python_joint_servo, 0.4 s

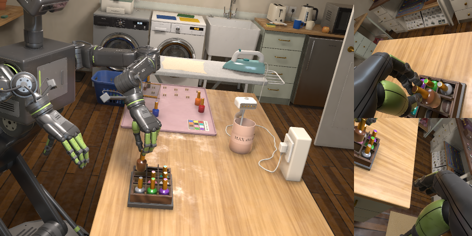R joints 138 86 -117 132 83 -73 39, 387 -313 1057, 0 0 -100, 99 15 0, 96, tips 15 -12 123, 21 106 124, 4 106 125, -13 107 122, -28 104 102. L joints 98 10 -91 91 61 -70 66, 521 -95 1015, 6 -3 -100, -92 38 -7, 5, tips 15 -37 124, 24 -60 125, 6 -54 125, -10 -43 56, -22 -42 51. Torso joints 401. Base. Camera 969 -1081 1626, -30 86 -41, 92 38 11
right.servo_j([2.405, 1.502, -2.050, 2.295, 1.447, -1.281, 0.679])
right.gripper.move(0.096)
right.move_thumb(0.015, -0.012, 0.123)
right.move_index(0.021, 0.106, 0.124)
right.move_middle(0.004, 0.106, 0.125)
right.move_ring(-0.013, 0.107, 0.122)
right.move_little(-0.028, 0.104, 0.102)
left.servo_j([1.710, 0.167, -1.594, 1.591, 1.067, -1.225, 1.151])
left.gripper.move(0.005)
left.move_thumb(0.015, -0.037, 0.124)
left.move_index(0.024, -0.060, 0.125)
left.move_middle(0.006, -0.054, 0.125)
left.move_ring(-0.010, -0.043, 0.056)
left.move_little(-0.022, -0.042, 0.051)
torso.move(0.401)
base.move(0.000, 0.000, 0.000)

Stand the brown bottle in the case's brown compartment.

left.servo_j([1.640, 0.198, -1.635, 1.655, 0.936, -1.183, 1.231])
left.gripper.move(0.000)
left.move_thumb(0.016, -0.045, 0.122)
left.move_index(0.023, -0.054, 0.124)
left.move_middle(0.006, -0.052, 0.123)
left.move_ring(-0.010, -0.043, 0.055)
left.move_little(-0.021, -0.042, 0.051)
